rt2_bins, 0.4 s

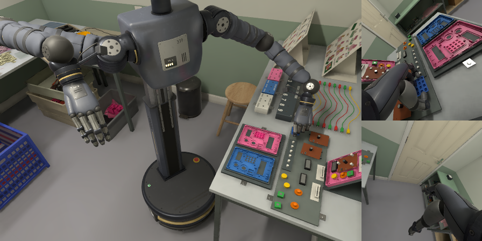R 330 -370 1266, 0 0 -100, 100 0 0, 96, tips 15 -12 123, 21 106 124, 4 106 125, -13 107 122, -28 104 102. L 421 455 837, 0 1 -100, -58 82 1, 26, tips 16 -19 106, 16 -76 107, 6 -44 71, -10 -40 63, -21 -39 57. Base. Camera 900 -399 1740, -65 33 -68, 51 86 -7

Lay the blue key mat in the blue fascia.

0 128 128 128 128 128 128 0 128 128 128 128 128 128 128 128 128 128 128 128 128 128 128 128 90 137 129 131 186 189 128 128 128 128 128 128 128 128 128 128 128 128 128 127 127 128 128 128
